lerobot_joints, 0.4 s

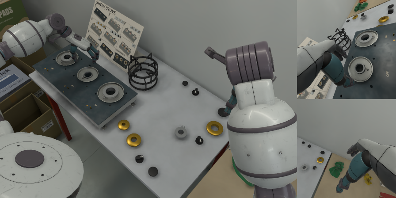R joints 136 36 -51 95 72 -115 48, 717 -171 582, 0 0 -100, 100 0 0, 119, tips 21 -14 152, 30 130 154, 6 130 155. L joints 111 91 -78 83 121 -70 -58, 614 692 164, 1 -1 -100, -72 70 -1, 83, tips 22 -6 153, 30 -109 155, 6 -110 155. Torso joints 366. Base. Camera 188 -366 1183, 40 48 -78, 77 -63 1
{"right_j1.pos": 135.7, "right_j2.pos": 36.2, "right_j3.pos": -51.1, "right_j4.pos": 94.7, "right_j5.pos": 71.8, "right_j6.pos": -114.7, "right_j7.pos": 48.1, "right_grip.pos": 100, "right_thumb_x.pos": 21.3, "right_thumb_y.pos": -13.6, "right_thumb_z.pos": 151.9, "right_index_x.pos": 29.9, "right_index_y.pos": 129.6, "right_index_z.pos": 153.6, "right_middle_x.pos": 5.7, "right_middle_y.pos": 130.3, "right_middle_z.pos": 154.5, "left_j1.pos": 111.5, "left_j2.pos": 90.9, "left_j3.pos": -77.7, "left_j4.pos": 82.6, "left_j5.pos": 121.1, "left_j6.pos": -69.7, "left_j7.pos": -57.6, "left_grip.pos": 70, "left_thumb_x.pos": 21.6, "left_thumb_y.pos": -5.9, "left_thumb_z.pos": 153.3, "left_index_x.pos": 30.3, "left_index_y.pos": -109.4, "left_index_z.pos": 154.7, "left_middle_x.pos": 5.7, "left_middle_y.pos": -109.8, "left_middle_z.pos": 154.7, "t1.pos": 365.7, "forward.pos": 0.0, "left.pos": 0.0, "turn_left.pos": 0.0}

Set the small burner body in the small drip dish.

{"right_j1.pos": 135.7, "right_j2.pos": 36.2, "right_j3.pos": -51.1, "right_j4.pos": 94.7, "right_j5.pos": 71.8, "right_j6.pos": -114.7, "right_j7.pos": 48.2, "right_grip.pos": 100, "right_thumb_x.pos": 21.2, "right_thumb_y.pos": -13.5, "right_thumb_z.pos": 151.9, "right_index_x.pos": 30.0, "right_index_y.pos": 129.5, "right_index_z.pos": 153.6, "right_middle_x.pos": 5.7, "right_middle_y.pos": 130.2, "right_middle_z.pos": 154.5, "left_j1.pos": 109.7, "left_j2.pos": 86.8, "left_j3.pos": -74.4, "left_j4.pos": 92.4, "left_j5.pos": 118.7, "left_j6.pos": -68.2, "left_j7.pos": -52.2, "left_grip.pos": 70, "left_thumb_x.pos": 21.7, "left_thumb_y.pos": -6.1, "left_thumb_z.pos": 153.3, "left_index_x.pos": 30.2, "left_index_y.pos": -110.3, "left_index_z.pos": 154.7, "left_middle_x.pos": 5.7, "left_middle_y.pos": -110.1, "left_middle_z.pos": 154.8, "t1.pos": 365.7, "forward.pos": -0.1, "left.pos": 0.1, "turn_left.pos": 0.0}
